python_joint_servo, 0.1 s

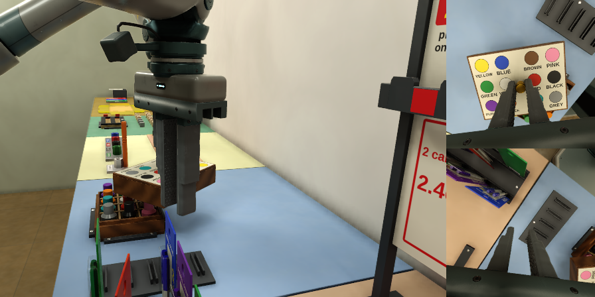R joints 113 52 -101 116 -74 90 -147, 525 -271 169, 0 0 -100, -50 87 0, 26. L joints 127 11 -123 105 -57 61 29, 533 3 143, 0 0 -100, -72 -69 0, 18. Torso joints 616. Base. Camera 476 -702 353, 24 94 -25, 97 -24 3
right.servo_j([1.979, 0.903, -1.770, 2.028, -1.296, 1.571, -2.566])
right.gripper.move(0.026)
left.servo_j([2.209, 0.185, -2.141, 1.834, -1.002, 1.062, 0.512])
left.gripper.move(0.018)
torso.move(0.616)
base.move(0.000, 0.000, 0.000)

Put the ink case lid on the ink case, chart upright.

right.servo_j([1.978, 0.903, -1.771, 2.030, -1.297, 1.570, -2.566])
left.servo_j([2.311, 0.172, -2.221, 1.964, -0.949, 0.946, 0.970])
left.gripper.move(0.000)
